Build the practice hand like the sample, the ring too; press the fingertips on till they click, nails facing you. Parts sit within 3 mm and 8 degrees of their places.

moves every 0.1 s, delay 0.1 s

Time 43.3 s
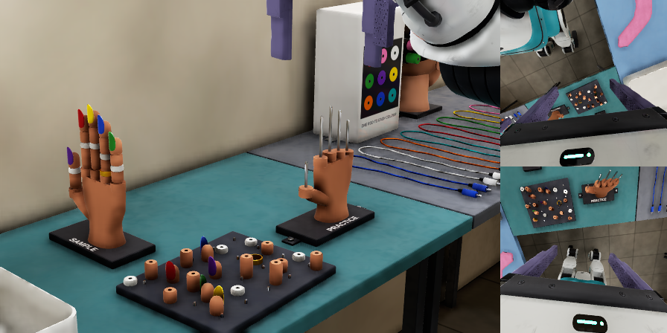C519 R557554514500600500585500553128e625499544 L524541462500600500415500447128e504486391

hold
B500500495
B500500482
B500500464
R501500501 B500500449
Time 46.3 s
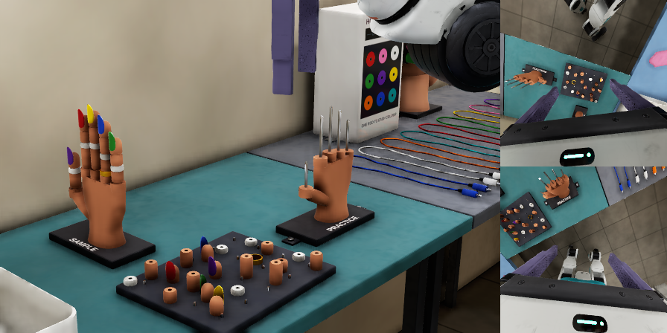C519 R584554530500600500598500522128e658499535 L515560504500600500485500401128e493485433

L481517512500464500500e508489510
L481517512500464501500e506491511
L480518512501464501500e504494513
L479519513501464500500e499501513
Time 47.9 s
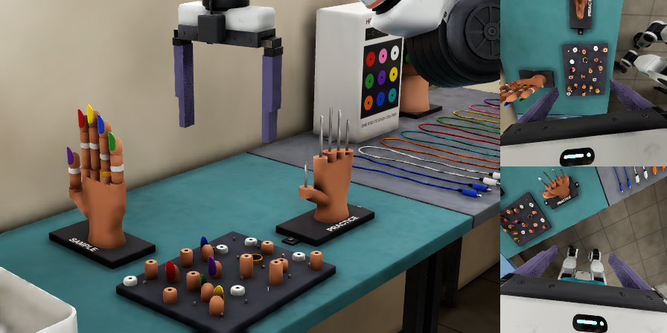C519 R584554530500600500598500522128e658499535 L494581517500600500584500446128e494485448

L487534504500501500500
L484542505501502500460
L483546506501503500460
L483547506500503500460
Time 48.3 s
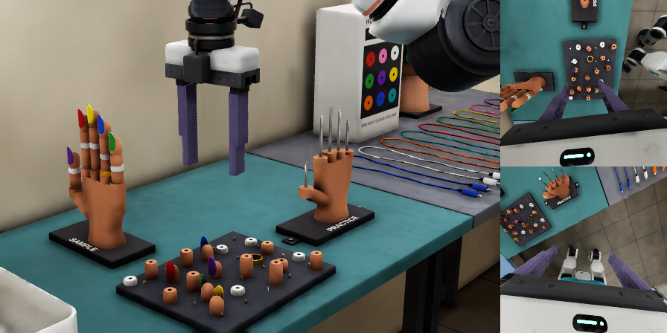C519 R584554530500600500598500522128e658499535 L488597519500600500583500444061e490490453

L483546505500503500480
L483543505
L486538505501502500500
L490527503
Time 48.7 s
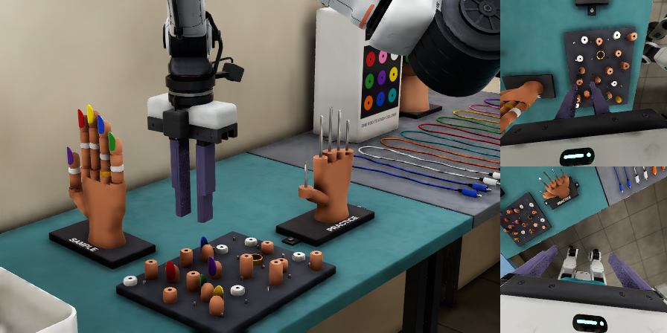C519 R584554530500600500598500522128e658499535 L481616522501600499581499441030e487501462

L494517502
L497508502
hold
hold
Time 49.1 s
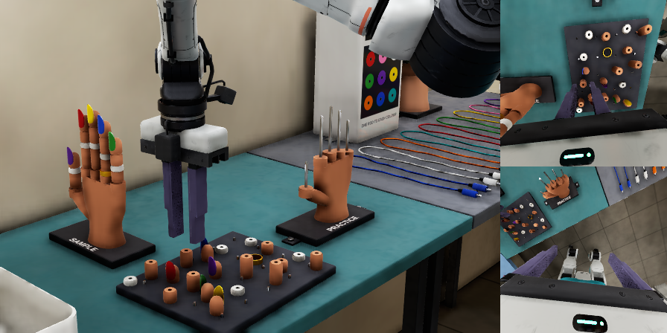C519 R584554530500600500598500522128e658499535 L479623522501600500580499440030e485507466

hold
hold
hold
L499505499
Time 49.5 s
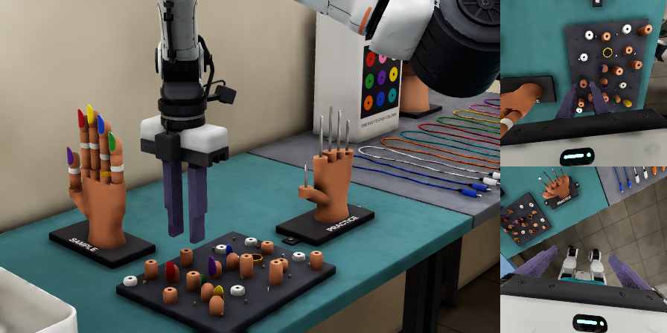C519 R584554530500600500598500522128e658499535 L479623523500600500580500440030e485507466

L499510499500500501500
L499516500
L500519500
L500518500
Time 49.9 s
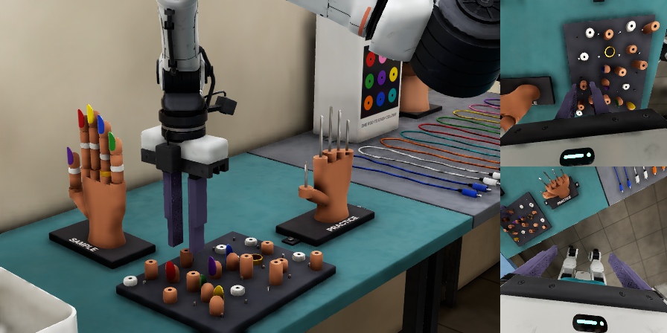C519 R584554530500600500598500522128e658499535 L478628522500600500580500440030e485508468

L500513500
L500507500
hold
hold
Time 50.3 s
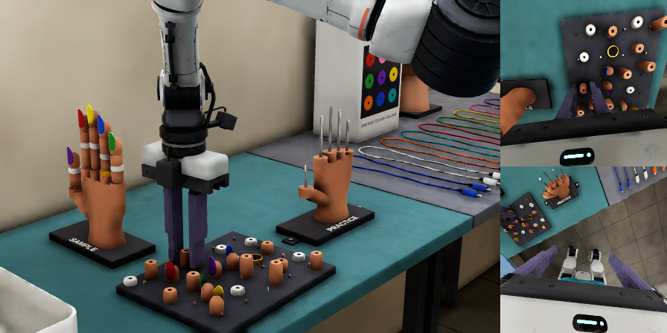C519 R584554530500600500598500522128e658499535 L478633522500600500580500440030e485511470

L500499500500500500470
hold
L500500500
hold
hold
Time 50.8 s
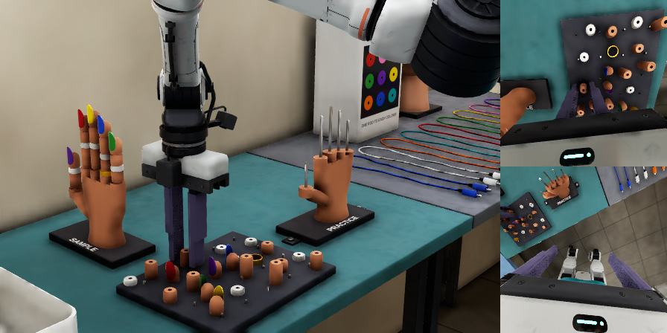C519 R584554530500600500598500522128e658499535 L478632522500600500580500440018e485511470

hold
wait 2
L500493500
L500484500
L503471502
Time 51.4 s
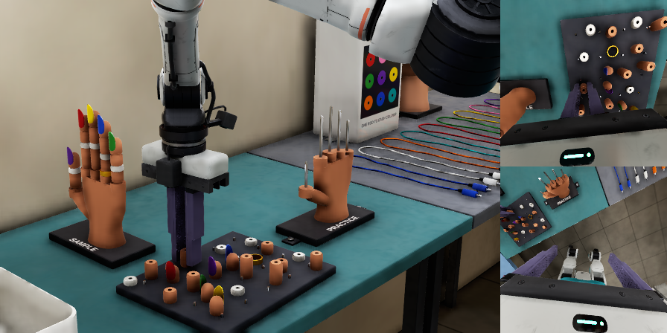C519 R584554530500600500598500522128e658499535 L478631522500600500580500440018e485511470

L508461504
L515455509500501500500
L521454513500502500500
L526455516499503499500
